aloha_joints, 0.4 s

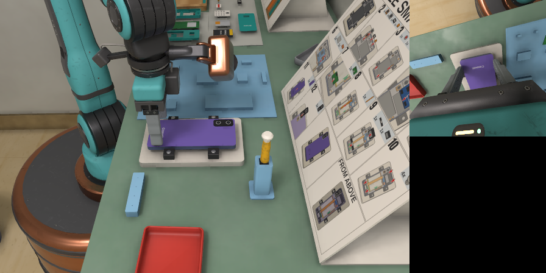R joints 35 -19 123 0 77 -56, 380 -223 908, 0 0 -100, -36 93 0, 68. Camera 679 -702 1364, -30 69 -66, 93 37 -3
[0.610, -0.338, 2.144, -0.001, 1.337, -0.974, 0.62]

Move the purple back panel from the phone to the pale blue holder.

[0.611, -0.337, 2.155, -0.003, 1.326, -0.975, 0.62]
